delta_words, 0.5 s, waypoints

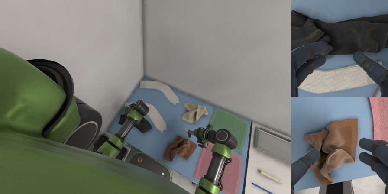R 312 824 169, 0 100 0, 78 0 -63, 58, tips 0 -38 145, 12 37 146, -12 37 146. L -91 869 330, 1 100 0, -91 1 41, 41, tips 0 30 146, 12 -28 147, -12 -28 147. Base. Head 29 60. Camera 1757, 0 86 50, 100 0 0

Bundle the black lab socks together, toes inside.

R right 0 open 1t500500500i500501500m500501500 L left 10 up 6 away 2 ccw 1 tipleft 1t500501500i500500500m500500500 B500500500
